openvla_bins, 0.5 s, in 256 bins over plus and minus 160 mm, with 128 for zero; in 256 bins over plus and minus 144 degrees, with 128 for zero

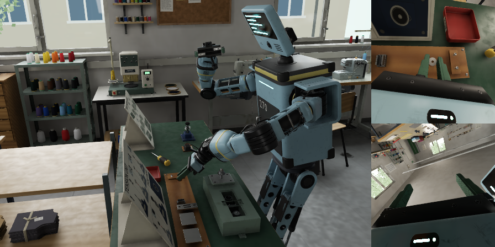R 111 -324 1426, -4 28 -96, 99 -12 -8, 110. L -25 239 1415, -69 66 29, 6 -34 94, 19. Base. Camera 1619, -2 -94 -34

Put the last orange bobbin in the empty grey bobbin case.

128 128 128 128 128 128 254 168 100 83 128 125 127 36 128 128 128
